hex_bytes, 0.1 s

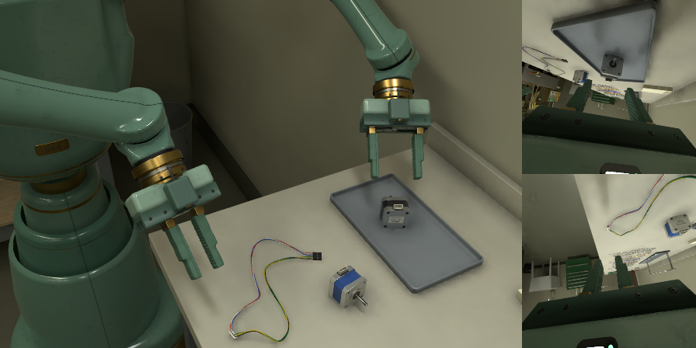R -69 552 487, 44 67 -60, 81 1 59, 23. L 231 578 717, -1 62 -79, 100 -1 -2, 60. Camera 661, 1 63 77, 100 -1 0

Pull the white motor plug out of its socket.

800800800800800800CAF7DA7FA7A680080080074C
